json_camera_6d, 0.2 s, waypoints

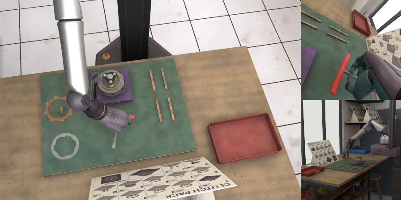R -117 90 1137, -5 42 91, 99 16 -2, 0, tips 18 34 106, 19 53 108, 7 45 63, -10 43 56, -22 42 50. Base. Camera 1949, 4 -42 -90
{"arm": {"position": [-0.117, 0.090, 1.137], "rotation": [0.154, -0.893, 0.423, 0.987, 0.159, -0.024], "gripper": 0.000, "thumb": [0.018, 0.034, 0.106], "index": [0.019, 0.053, 0.108], "middle": [0.007, 0.045, 0.063], "ring": [-0.010, 0.043, 0.056], "little": [-0.022, 0.042, 0.050]}, "base": [0.000, 0.000, 0.000]}

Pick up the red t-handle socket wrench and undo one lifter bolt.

{"arm": {"position": [-0.116, 0.090, 1.137], "rotation": [0.154, -0.893, 0.423, 0.987, 0.159, -0.024], "gripper": 0.000, "thumb": [0.018, 0.037, 0.104], "index": [0.020, 0.047, 0.105], "middle": [0.007, 0.045, 0.063], "ring": [-0.011, 0.042, 0.056], "little": [-0.022, 0.042, 0.051]}, "base": [0.000, 0.000, 0.000]}
